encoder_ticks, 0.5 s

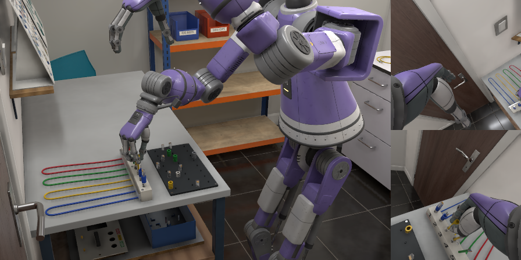R joints 46 12 -36 95 24 -78 11, 517 -14 88, 0 0 -100, 88 48 0, 3, tips 15 37 124, 24 54 125, 6 56 124, -10 41 58. L joints 110 37 -48 85 63 -108 35, 536 209 497, 0 0 -100, -100 0 0, 96, tips 15 12 123, 21 -106 124, 4 -106 125, -13 -107 122. Torso joints 516. Base. Camera 765 1156 773, -31 -84 -45, -94 35 -1
2577,2189,1639,3125,2323,1164,2170,3,15,37,124,24,54,125,6,56,124,-10,41,58,3297,2465,1499,3012,2764,819,2444,96,15,12,123,21,-106,124,4,-106,125,-13,-107,122,516,0,0,2048

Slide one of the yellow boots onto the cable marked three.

2553,2188,1631,3088,2310,1219,2158,0,17,53,118,22,45,122,6,50,122,-10,43,56,3297,2465,1498,3010,2764,819,2443,96,15,12,123,21,-106,124,4,-106,125,-13,-107,122,516,0,0,2048
